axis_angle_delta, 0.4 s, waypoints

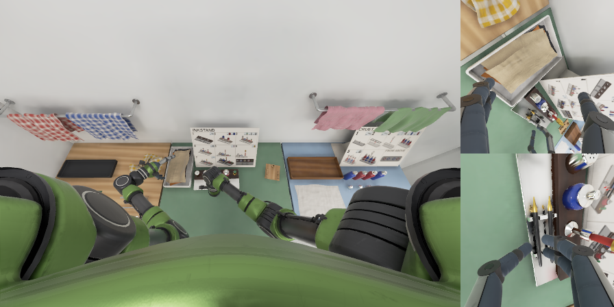R 351 90 65, 33 1 -94, 94 2 33, 15, tips 0 -17 146, 12 16 147, -12 16 147. L 435 370 187, 47 -32 -83, 64 -53 56, 126, tips 0 75 145, 12 -74 147, -12 -74 147. Base. Head 0 63. Camera 96 2 1019, 46 0 -89, 0 -100 0

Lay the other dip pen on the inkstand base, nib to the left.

right position: -3.3 -3.6 2.6; rotation: 0.34 -0.27 -0.90 9.0; gripper: 6.8; thumb: 0.0 -2.9 0.0; index: 0.0 2.9 0.0; middle: 0.0 2.9 0.0
left position: 0.0 0.0 0.0; rotation: 1.00 0.06 -0.03 0.1; thumb: 0.0 0.0 0.0; index: 0.0 0.1 0.0; middle: 0.0 0.0 0.0
base: 0.0 0.0 0.0
